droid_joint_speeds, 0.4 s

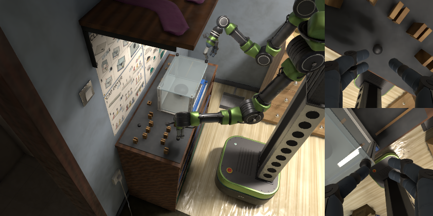R joints 5 9 115 36 -102 130, 516 -196 1071, 0 0 -100, -50 -87 0, 30, tips 0 -24 146, 12 23 147, -12 23 147. L joints 23 13 75 40 -85 94, 544 344 876, 0 0 -100, 50 -87 0, 32, tips 0 25 145, 12 -24 147, -12 -24 147. Torso joints 759. Base. Camera 327 1165 2105, 24 -60 -76, -93 -36 0

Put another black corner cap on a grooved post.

[0.00, 0.00, 0.00, 0.00, 0.00, 0.00, 0.76, 0.000, 0.000, 0.000, 0.000, 0.000, 0.000, 0.000, 0.000, 0.000, 0.00, 0.06, -0.34, 0.03, 0.22, -0.18, 0.75, 0.000, 0.000, 0.000, 0.000, 0.000, 0.000, 0.000, 0.000, 0.000, 0.000, 0.000, 0.000, 0.000]
